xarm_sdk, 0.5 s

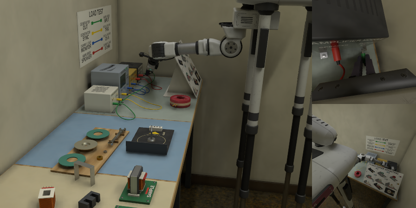R 753 -508 46, 38 -54 -75, -1 -82 58, 11. Base. Camera 313 1821 640, 15 -93 -33, -99 -16 1
arm.set_servo_cartesian([753.1, -507.9, 45.7, 142.6, -18.5, 13.0])
arm.set_gripper_position(82)
base.move(0.0, 0.0, 0.0)

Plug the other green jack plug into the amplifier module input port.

arm.set_servo_cartesian([769.5, -512.8, 48.0, 142.5, -18.5, 13.0])
arm.set_gripper_position(0)
base.move(0.1, -0.1, 0.0)
